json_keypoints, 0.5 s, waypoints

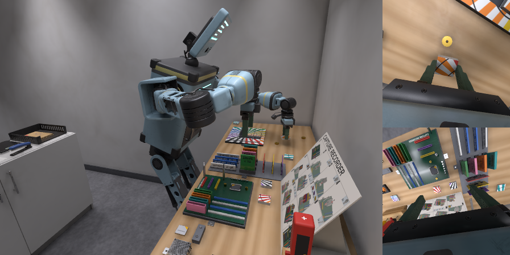R 396 -182 278, -1 0 -100, 0 100 0, 110. L 541 344 57, 1 0 -100, -26 97 0, 46. Base. Camera 547 -1048 602, -41 85 -34, 91 41 -6
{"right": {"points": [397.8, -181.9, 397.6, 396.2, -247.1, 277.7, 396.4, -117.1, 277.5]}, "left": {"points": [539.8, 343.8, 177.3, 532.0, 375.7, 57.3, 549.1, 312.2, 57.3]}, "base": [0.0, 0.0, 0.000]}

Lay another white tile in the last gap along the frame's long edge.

{"right": {"points": [397.5, -181.5, 397.5, 395.9, -246.8, 277.7, 396.1, -116.8, 277.4]}, "left": {"points": [433.8, 352.4, 175.9, 409.3, 365.9, 55.8, 459.4, 339.2, 56.0]}, "base": [0.1, 0.0, 0.000]}
